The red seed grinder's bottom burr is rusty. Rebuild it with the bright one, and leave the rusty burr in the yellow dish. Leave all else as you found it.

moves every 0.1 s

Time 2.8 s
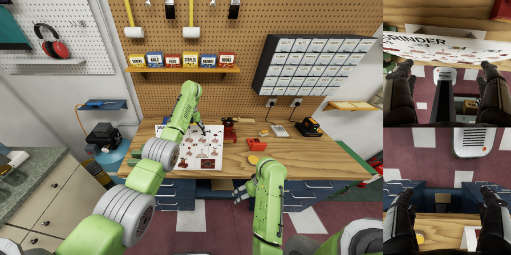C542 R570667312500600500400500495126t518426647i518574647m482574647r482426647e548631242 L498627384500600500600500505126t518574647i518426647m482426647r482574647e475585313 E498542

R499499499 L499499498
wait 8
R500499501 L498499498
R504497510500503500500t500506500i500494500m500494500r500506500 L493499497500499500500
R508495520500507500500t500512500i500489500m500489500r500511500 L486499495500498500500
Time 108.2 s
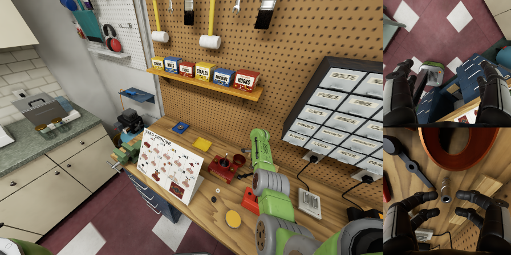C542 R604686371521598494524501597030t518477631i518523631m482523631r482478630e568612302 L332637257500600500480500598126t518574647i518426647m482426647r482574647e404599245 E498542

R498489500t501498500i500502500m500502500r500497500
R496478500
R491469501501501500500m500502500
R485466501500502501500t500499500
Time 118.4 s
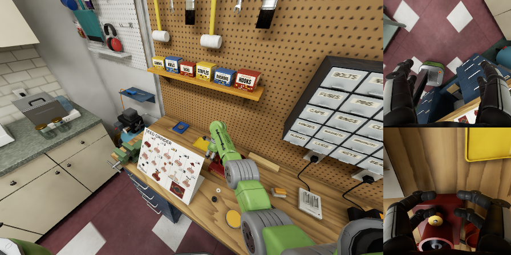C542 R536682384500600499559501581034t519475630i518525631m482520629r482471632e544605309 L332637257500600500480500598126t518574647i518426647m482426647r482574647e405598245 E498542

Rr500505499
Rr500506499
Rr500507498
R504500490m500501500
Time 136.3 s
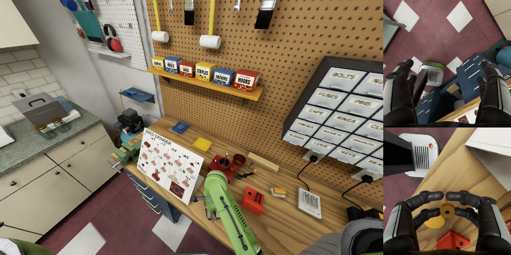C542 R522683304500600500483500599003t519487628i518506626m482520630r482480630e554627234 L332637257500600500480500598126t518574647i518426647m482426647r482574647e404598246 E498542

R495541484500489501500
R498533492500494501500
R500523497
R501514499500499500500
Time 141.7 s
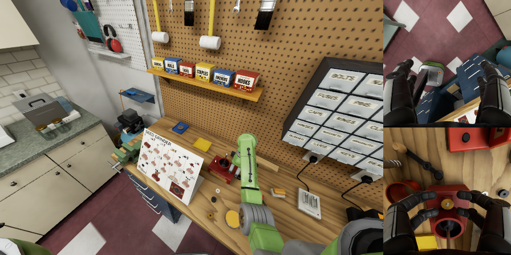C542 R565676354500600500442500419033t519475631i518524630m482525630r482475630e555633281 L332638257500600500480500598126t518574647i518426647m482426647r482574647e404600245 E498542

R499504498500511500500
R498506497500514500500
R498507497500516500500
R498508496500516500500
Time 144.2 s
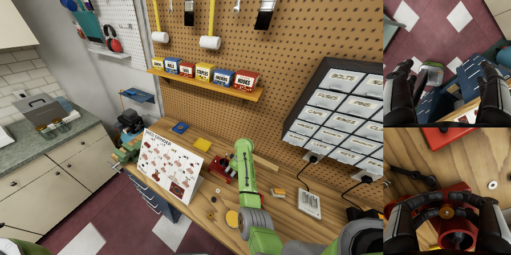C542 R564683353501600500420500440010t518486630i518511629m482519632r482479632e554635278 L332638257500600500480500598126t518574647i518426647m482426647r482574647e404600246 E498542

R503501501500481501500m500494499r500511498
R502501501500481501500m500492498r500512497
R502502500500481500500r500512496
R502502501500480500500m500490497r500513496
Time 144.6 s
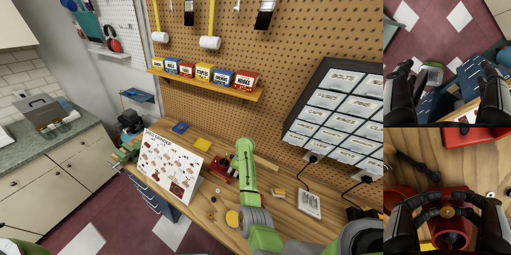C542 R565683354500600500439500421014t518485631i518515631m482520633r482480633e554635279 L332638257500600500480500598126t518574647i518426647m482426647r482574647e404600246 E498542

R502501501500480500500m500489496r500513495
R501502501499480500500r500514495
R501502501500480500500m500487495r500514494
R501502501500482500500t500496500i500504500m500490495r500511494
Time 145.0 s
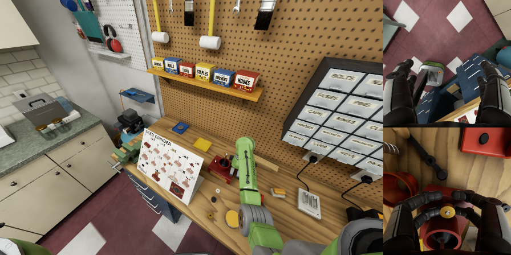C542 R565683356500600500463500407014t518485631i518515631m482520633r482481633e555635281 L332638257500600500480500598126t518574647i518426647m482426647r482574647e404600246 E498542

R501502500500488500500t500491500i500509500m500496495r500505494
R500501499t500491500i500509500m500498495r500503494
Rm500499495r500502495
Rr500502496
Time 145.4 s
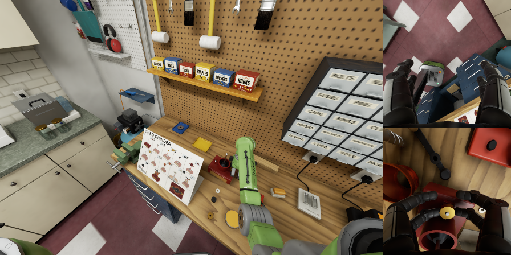C542 R565684356500600500473500404032t518476631i518524631m482521629r482479629e555635280 L332638257500600500480500598126t518574647i518426647m482426647r482574647e404599245 E498542

R500499498m500500498r500501497
Rm500500499r500501498
Rm500501500r500500499
R501499499500501500500m500502502
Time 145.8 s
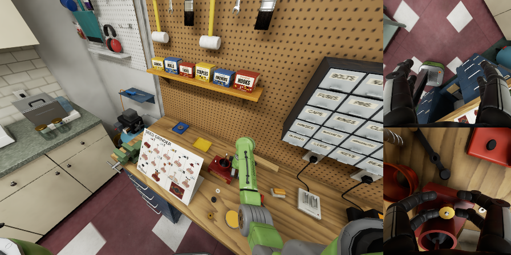C542 R565684356500600500473500404034t518475631i518525631m482521628r482478628e555635280 L332638257500600500480500598126t518574647i518426647m482426647r482574647e404599245 E498542

R501499498500506500500m500503503r500500501
R500499497500512500500m500503502r500500501
R500500496500516500500m500502501r500499501
R499500497500516500500r500499501
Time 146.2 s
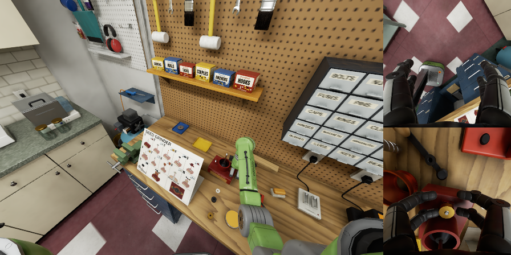C542 R565684355500600500459500409034t518475631i518525631m482524630r482477629e555635280 L332638257500600500480500598126t518574647i518426647m482426647r482574647e404600245 E498542

R492500500500516500500r500499501
R487500504500515500500
R497500512500510500500r500499501
R511499517
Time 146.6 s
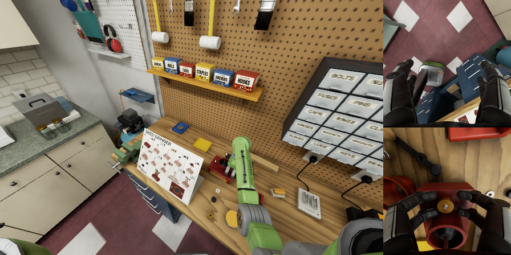C542 R562684357501600500442500419034t518475631i518525631m482525630r482476630e554634282 L332638257500600500480500598126t518574647i518426647m482426647r482574647e404600246 E498542

R514499507
R510499492
R510499486m500495499
R514499488
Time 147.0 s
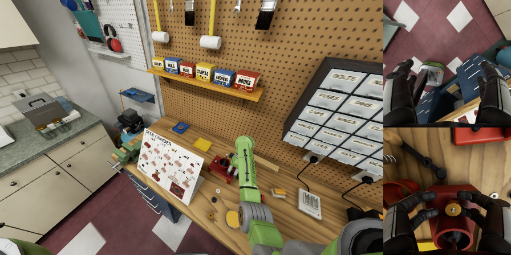C542 R566684357500600500441500419034t518475631i518525631m482529632r482475630e556634281 L332638257500600500480500598126t518574647i518426647m482426647r482574647e405599245 E498542

R519499497m500493498
R520500500
R500500483m500490497
R478500465m500488496
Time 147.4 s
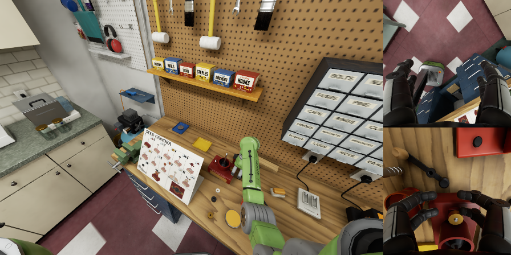C542 R570683354500600500442500419034t518475631i518525631m482527631r482475630e556635280 L332638257500600500480500598126t518574647i518426647m482426647r482574647e404600246 E498542

R478500477m500494498
R490498502m500501501
R492499514m500503502
R488500512m500503501r500506498
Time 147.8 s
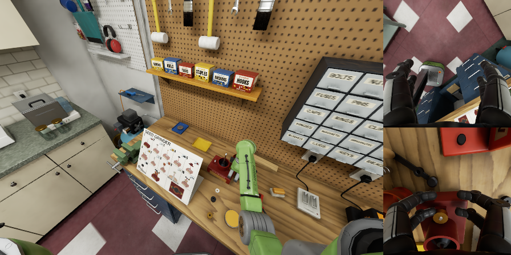C542 R564683351500600500441500420034t518475631i518525631m482523630r482470632e553635277 L332637257500600500480500598126t518574647i518426647m482426647r482574647e403600246 E498542

R482500504r500508498
R482500500m500501500r500510497
R500500513r500511497
R521499528r500512496
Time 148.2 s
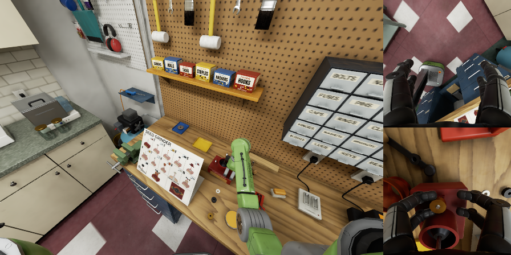C542 R561684354501600499441500419034t518475631i518525631m482525630r482475630e553634278 L332638257500600500480500598126t518574647i518426647m482426647r482574647e404600245 E498542

R521498518t500502499i500496499m500496499r500500499e509495520
R512500496t501500500i500500499m500501500r500498501e503504496
R510500486t500499500i500501500m500496499r500496502e501507487
R514500488e503504491
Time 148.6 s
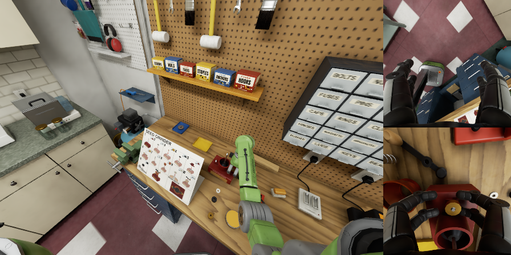C542 R566683357500600500441500419033t519475630i518524630m482529631r482476630e556633282 L332637257500600500480500598126t518574647i518426647m482426647r482574647e405599245 E498542

R520500496e506500500
R520499500m500493498e506499503
R500499483m500490497e497506484
R478500463m500488497e488513463
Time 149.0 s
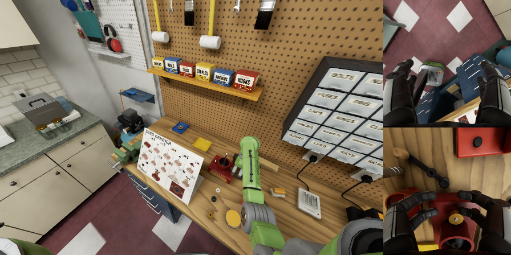C542 R570683354500600500442500419034t518474630i518525631m482527631r482475631e556635280 L332637257500600500480500598126t518574647i518426647m482426647r482574647e404599246 E498542

R477500467m500495499
R489499484m500501501
Rm500503501r500505498
Rr500506498
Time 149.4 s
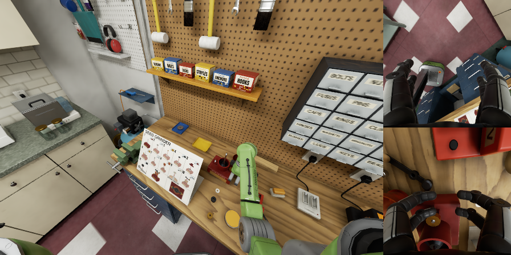C542 R564683346501600500441500419034t518475630i518525631m482523630r482471632e553638272 L332638257500600500480500598126t518574647i518426647m482426647r482574647e404600246 E498542

Rr500507498
R498500504r500507498
R499499512r500507498
R497499518
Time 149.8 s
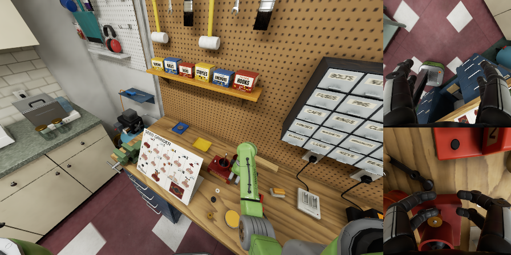C542 R565684347501600499441500420034t518474630i518525631m482525630r482476630e553637274 L332638257500600500480500598126t518574647i518426647m482426647r482574647e403600246 E498542

R491498518
R483499513
R477500503
R483500503r500510497
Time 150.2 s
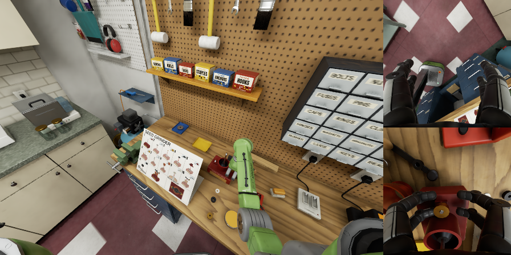C542 R560683352500600500441500420034t518474630i518525631m482525630r482469632e552636277 L332638257500600500480500598126t518574647i518426647m482426647r482574647e403600245 E498542

R506499519r500512497
R523498527r500510497
R519498512
R510500492r500497501
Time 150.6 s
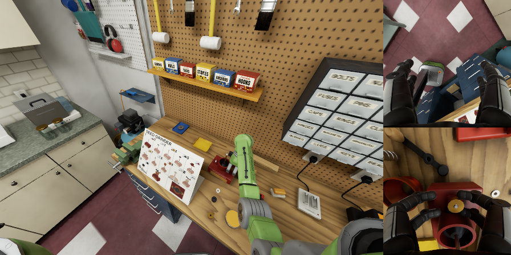C542 R565683360500600500442499419035t518474630i518525631m482529632r482481629e555633285 L332638257500600500480500598126t518574647i518426647m482426647r482574647e405600246 E498542

R510500486r500495502
R515500490m500494499r500495502
R521499499m500493498r500497501
R516500495m500491497
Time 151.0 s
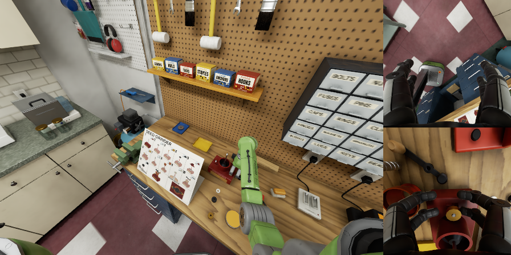C542 R570683357500600500442500419034t518475630i518525631m482533632r482476631e557634282 L332638257500600500480500598126t518574647i518426647m482426647r482574647e405600246 E498542

R493500475m500488496
R476500466m500488496
R481499485m500497500
R492498507m500502501
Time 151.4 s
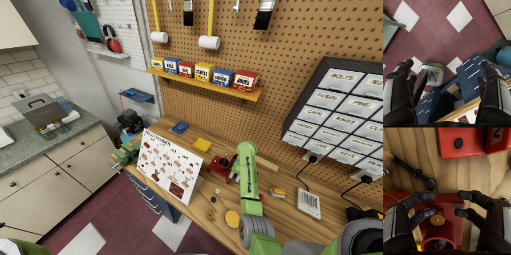C542 R565683348501600500441501419034t518474630i518525631m482521629r482470632e553637273 L332638257500600500480500598126t518574647i518426647m482426647r482574647e403600245 E498542

R491500514m500504502r500506498
R486500510r500507498
R481500501r500509497
R487499502r500510497
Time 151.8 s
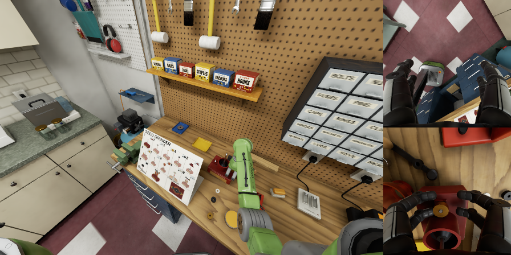C542 R561683352500600500441500419034t518474630i518525631m482524631r482468632e553635277 L332638257500600500480500598126t518574647i518426647m482426647r482574647e404600245 E498542

R507500520r500512496
R523499528r500511496
R519498511r500505498
R510499491r500498501
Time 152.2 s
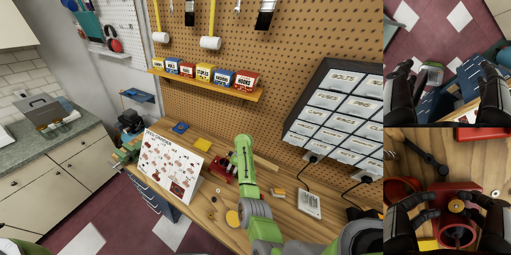C542 R565683360500600499442499419035t518474630i518525631m482529632r482480628e556633285 L332638257500600500480500598126t518574647i518426647m482426647r482574647e405600246 E498542

R510500486r500495502
R515500491m500494498r500495502
R521500499m500493498
R516499496m500491497
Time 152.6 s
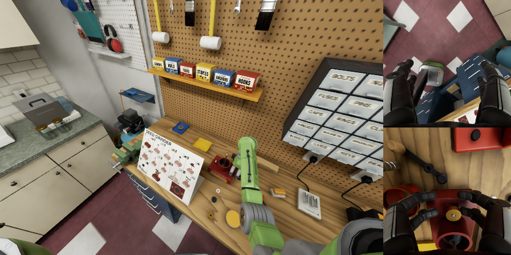C542 R570683357500600500442500419034t518475630i518525631m482533632r482475630e557634282 L332638257500600500480500598126t518574647i518426647m482426647r482574647e405600246 E498542

R492499476m500488496
R476500466m500488496
R482500484m500497499
R492499507m500503502
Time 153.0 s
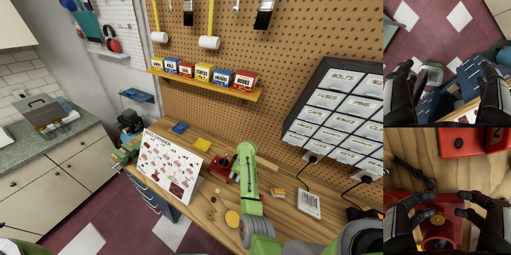C542 R565683348501600500441501419034t518474630i518525631m482521629r482470632e553636273 L332638257500600500480500598126t518574647i518426647m482426647r482574647e404600245 E498542

R491499514r500506499
R486500510r500507498
R481500501r500509498e494503499
R486500502m500501500r500510497e496502502
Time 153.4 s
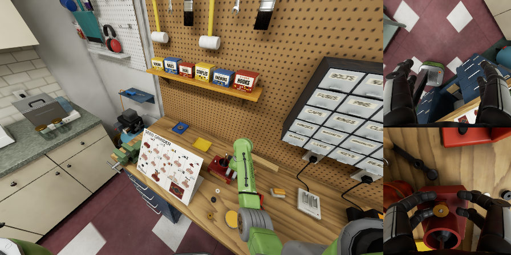C542 R561683352500600500441500419034t518474630i518525631m482524631r482468632e553635277 L332637257500600500480500598126t518574647i518426647m482426647r482574647e404599245 E498542

R507500519r500512497
R523499528r500511497
R519498512
R510500492r500498501
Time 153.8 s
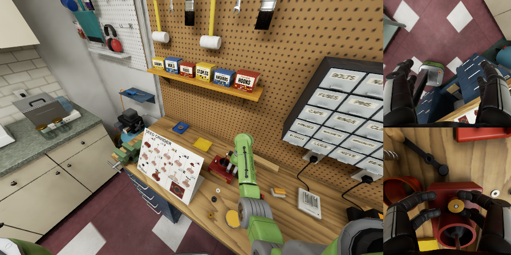C542 R565682360500600499442499419035t518474630i518525631m482529631r482480629e555632285 L332637257500600500480500598126t518574647i518426647m482426647r482574647e404599246 E498542

R510500486m500495499r500495501
R516500490
R522499499m500493498r500497501
R516499496m500491498
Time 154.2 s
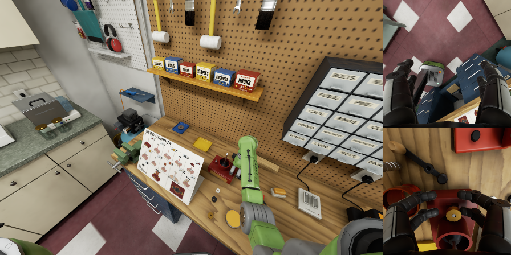C542 R570682357500600500442500419034t518475630i518525631m482533632r482476630e557633282 L332637257500600500480500598126t518574647i518426647m482426647r482574647e405599246 E498542

R492499476m500488497
R475500466m500488496
R481500484m500498499
R492499507m500503501
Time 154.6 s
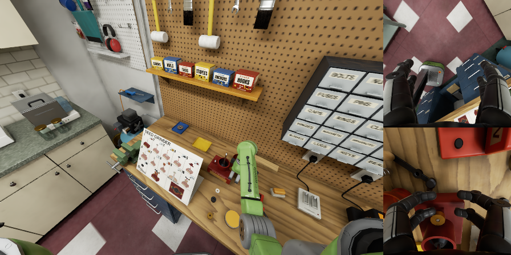C542 R565682348501600500441501419034t518474630i518525631m482521629r482469632e553636273 L332637257500600500480500598126t518574647i518426647m482426647r482574647e403599245 E498542

R492500514r500507498
R487500510r500508497
R481500501r500509497
R480499495r500511497
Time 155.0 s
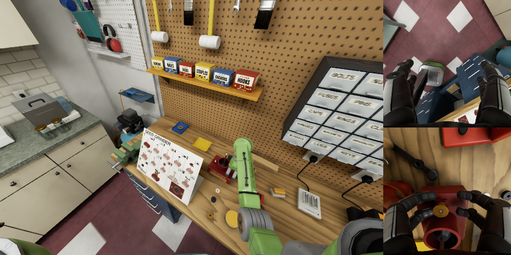C542 R562682352500600500441500419035t518474630i518525631m482524630r482469632e552635277 L332637257500600500480500598126t518574647i518426647m482426647r482574647e404599245 E498542

R487499493r500512496
Rt500501500r500514496
Rr500516495
Rt500503499r500518494
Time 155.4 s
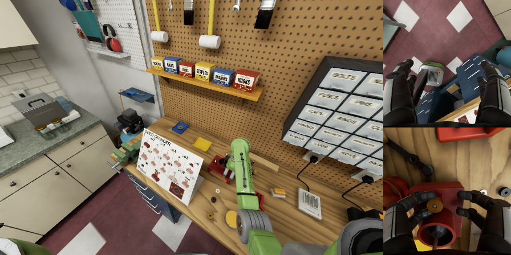C542 R558682351500600500441500419036t518473631i518525631m482524630r482467633e551635276 L332637257500600500480500598126t518574647i518426647m482426647r482574647e403599245 E498542

R503500503t500504499r500519493
R517500522r500520492
R525499529r500517493
R518498512t500499500r500508496
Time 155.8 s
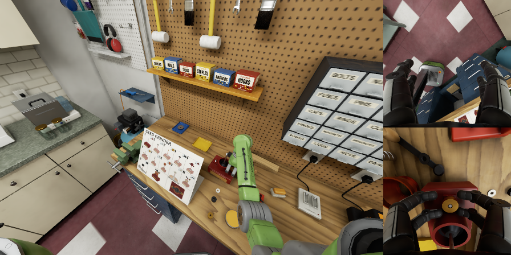C542 R564682360500600499442499419033t518476630i518525631m482526631r482485626e555632285 L332637257500600500480500598126t518574647i518426647m482426647r482574647e404599246 E498542

R510500491r500494503
R511500485m500495499r500489505
R516500491m500495499
R521500500m500494498
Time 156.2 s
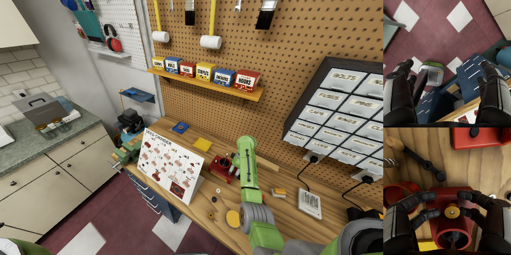C542 R568682356500600500442500419034t518475630i518525631m482530632r482478629e556633282 L332637257500600500480500598126t518574647i518426647m482426647r482574647e405599246 E498542

R515500496m500492498r500497501
R492500476m500488498e494511476
R476500466m500489497e488514465
R482499485m500498499e492506485
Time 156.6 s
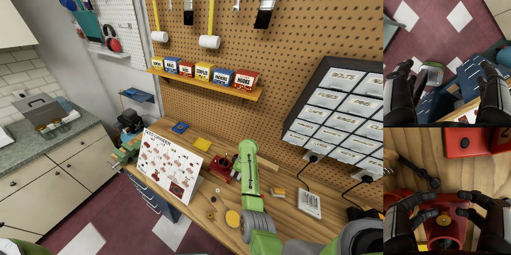C542 R566682348501600500442500419034t518475630i518525631m482522630r482473631e554636273 L332637257500600500480500598126t518574647i518426647m482426647r482574647e403599245 E498542

R492498507m500502501e499497508
R492499514m500504501r500506498e500495514
R486500510r500508498e497497508
R481500502r500509498e494500500
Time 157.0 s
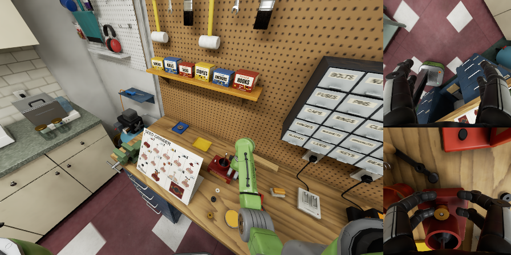C542 R562682352500600500441500419034t518475630i518525631m482525630r482469632e553635278 L332637257500600500480500598126t518574647i518426647m482426647r482574647e403599246 E498542

R486500503r500511497e496499502
R507500520r500512496
R523499528r500511496
R519498512r500505499
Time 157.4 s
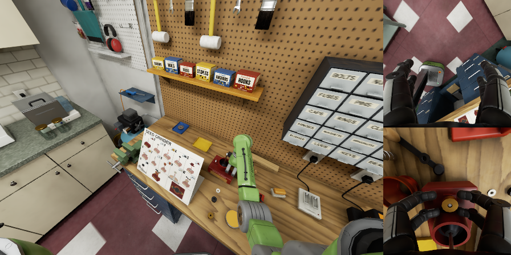C542 R564682360500600499442500419034t518475630i518525631m482526631r482479629e555632285 L332637257500600500480500598126t518574647i518426647m482426647r482574647e405599246 E498542

R510500492r500498501
R511500486m500495499r500495502
R516500490m500494499
R521499499m500493499r500497501
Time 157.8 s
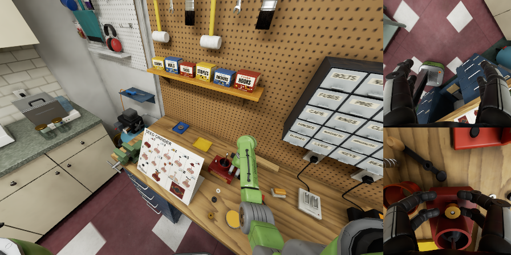C542 R568682356500600500442500419034t518475630i518525631m482531632r482477630e556633281 L332637257500600500480500598126t518574647i518426647m482426647r482574647e405599245 E498542

R515499496m500491498
R492499476m500488497
R476500467m500489497
R482500485m500498499
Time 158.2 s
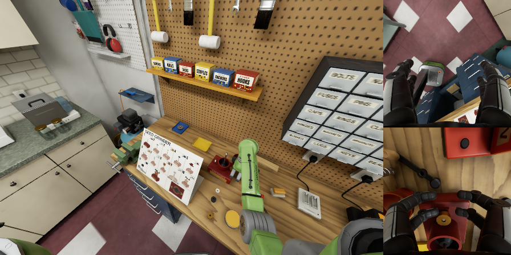C542 R566682348501600500442500419034t518475630i518525631m482522630r482473631e554636274 L332637257500600500480500598126t518574647i518426647m482426647r482574647e403599245 E498542

R492499507m500503501
R491500514r500506498
R486500510r500507498
R481500501r500509498
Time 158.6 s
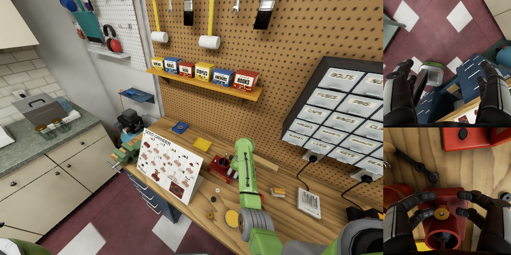C542 R562682352500600500441500419034t518475630i518525631m482524630r482469632e553634278 L332637257500600500480500598126t518574647i518426647m482426647r482574647e403599246 E498542

R487499503m500501500r500510497
R508500520r500512497
R523499528r500511496
R519498512r500505498
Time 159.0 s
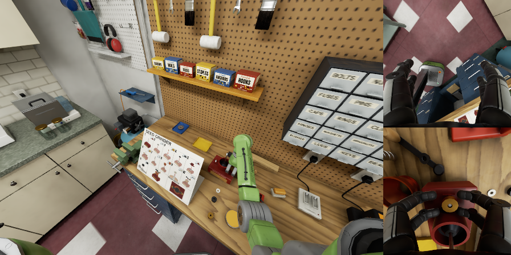C542 R564682360500600499442500419034t518475630i518525631m482526631r482479629e555632285 L332637257500600500480500598126t518574647i518426647m482426647r482574647e405599246 E498542

R510500492r500498501
R510500486m500495499r500495502
R516499490m500494499
R522499499m500493498
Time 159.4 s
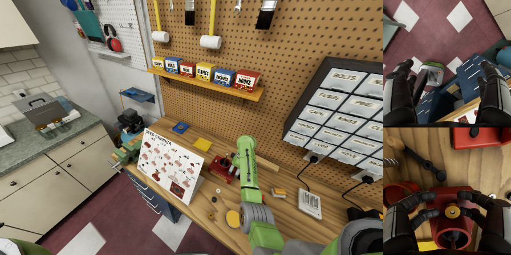C542 R568682356500600500442500419034t518475630i518525631m482531632r482476630e556633281 L332637257500600500480500598126t518574647i518426647m482426647r482574647e405599245 E498542

R516500496m500491497
R492500476m500488497e494511476
R475500467m500490497e487514466
R481499485m500498500e492505485
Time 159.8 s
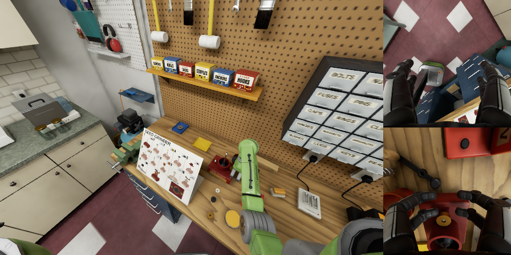C542 R565682348500600500442500419034t518475630i518525631m482522629r482475631e553636274 L332637257500600500480500598126t518574647i518426647m482426647r482574647e403599245 E498542

R492498508m500503501e499496509
R492499515e500495515
R487500510r500507498e497498508
R483500503r500508498e495500501
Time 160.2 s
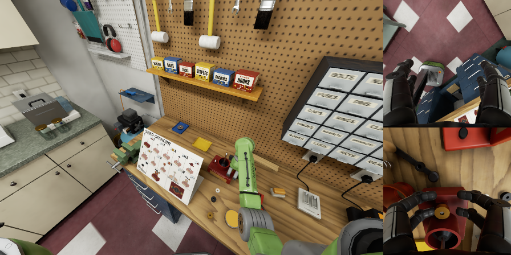C542 R562681353500600500441500419034t518475630i518525631m482524630r482469632e553635278 L332637257500600500480500598126t518574647i518426647m482426647r482574647e404599245 E498542

R487500501r500509497e496499501
R501499509r500509497e501497511 Le500499500
R512499512r500509497
R516499504
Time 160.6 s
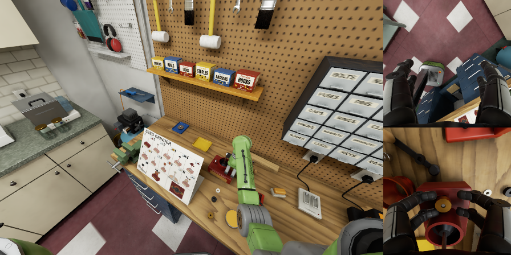C542 R561681355500600500441500419034t518475630i518525631m482524630r482477630e554633281 L332637257500600500480500598126t518574647i518426647m482426647r482574647e404599245 E498542

R513500494r500501500
R507500493r500496502
hold
Rr500496501
